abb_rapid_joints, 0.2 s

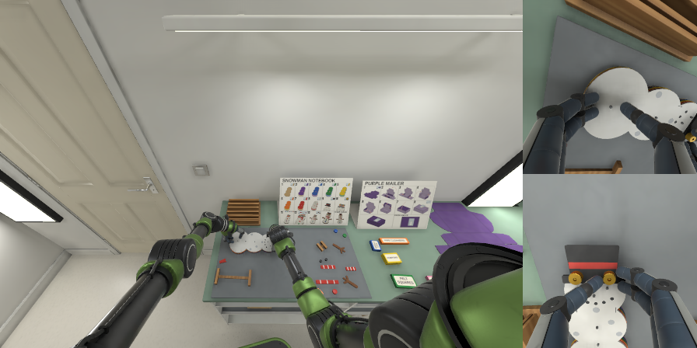R joints -7 3 81 -14 -46 -157, 544 -185 909, 0 0 -100, -99 16 0, 18, tips 0 -18 145, 12 17 146, -12 17 146. L joints -10 45 10 62 -62 66, 628 13 909, 1 -21 -98, 2 -98 21, 29, tips 0 23 145, 12 -23 146, -12 -22 147. Torso joints 838. Base. Camera 115 -18 1849, 72 -16 -68, -21 -98 0
T_ROB_R: MoveAbsJ [-6.9,3.1,80.8,-14.5,-45.8,-157.1], vmax, fine, tool0;
T_ROB_R: g_MoveTo 18.3;
T_ROB_R: Set_thumb [0.0,-18.1,145.3];
T_ROB_R: Set_index [11.5,17.1,146.3];
T_ROB_R: Set_middle [-11.5,17.5,146.4];
T_ROB_L: MoveAbsJ [-9.6,44.8,10.3,61.6,-61.6,65.9], vmax, fine, tool0;
T_ROB_L: g_MoveTo 28.7;
T_ROB_L: Set_thumb [0.0,23.1,145.1];
T_ROB_L: Set_index [11.5,-23.0,146.5];
T_ROB_L: Set_middle [-11.5,-22.5,146.5];
Set_torso [837.6];
Set_base [0.0,0.0,0.0];

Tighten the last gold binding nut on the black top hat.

T_ROB_R: MoveAbsJ [-6.6,3.5,80.4,-14.2,-45.8,-157.4], vmax, fine, tool0;
T_ROB_R: g_MoveTo 16.8;
T_ROB_R: Set_thumb [0.0,-17.2,144.9];
T_ROB_R: Set_index [11.5,15.2,146.3];
T_ROB_R: Set_middle [-11.5,15.4,146.4];
T_ROB_L: MoveAbsJ [-9.5,43.8,11.9,61.4,-62.0,66.5], vmax, fine, tool0;
T_ROB_L: g_MoveTo 32.7;
T_ROB_L: Set_thumb [0.0,23.3,145.0];
T_ROB_L: Set_index [11.5,-25.4,147.0];
T_ROB_L: Set_middle [-11.5,-27.7,148.0];
